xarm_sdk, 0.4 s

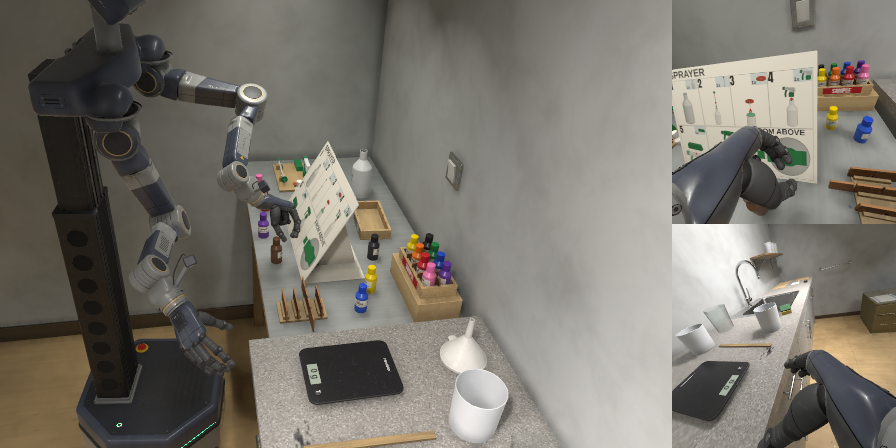R 357 -561 141, 76 7 -64, 9 -100 0, 96, tips 15 -12 123, 21 106 124, 4 106 125, -13 107 122, -28 104 102. L 491 -127 145, 26 -35 -90, -80 -59 0, 19, tips 15 -30 124, 23 -64 125, 7 -64 125, -10 -40 66, -21 -39 59. Base. Camera 479 -1500 1067, 9 84 -54, 100 -7 6
right.set_servo_cartesian([357.4, -561.3, 140.6, 179.9, -50.1, 5.2])
right.set_gripper_position(850)
right.move_thumb(15.0, -12.1, 123.1)
right.move_index(21.1, 105.7, 124.2)
right.move_middle(4.0, 106.3, 125.3)
right.move_ring(-12.5, 106.7, 121.6)
right.move_little(-28.1, 104.4, 102.2)
left.set_servo_cartesian([491.5, -127.2, 145.3, -179.8, -26.0, -53.6])
left.set_gripper_position(170)
left.move_thumb(14.8, -29.6, 124.4)
left.move_index(23.3, -64.0, 125.0)
left.move_middle(6.7, -63.5, 124.9)
left.move_ring(-10.0, -39.9, 66.5)
left.move_little(-21.0, -39.4, 59.5)
base.move(0.0, 0.0, 0.0)

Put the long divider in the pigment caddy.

right.set_servo_cartesian([358.0, -561.2, 140.1, 180.0, -50.0, 5.1])
right.move_thumb(14.9, -12.0, 123.1)
left.set_servo_cartesian([491.8, -127.8, 144.9, -179.8, -26.0, -53.7])
left.set_gripper_position(168)
left.move_thumb(14.6, -29.9, 124.5)
left.move_index(23.3, -64.1, 125.0)
left.move_middle(6.8, -63.7, 125.0)
left.move_ring(-10.1, -39.9, 66.6)
left.move_little(-21.5, -39.3, 59.1)
base.move(66.9, 60.8, -12.7)
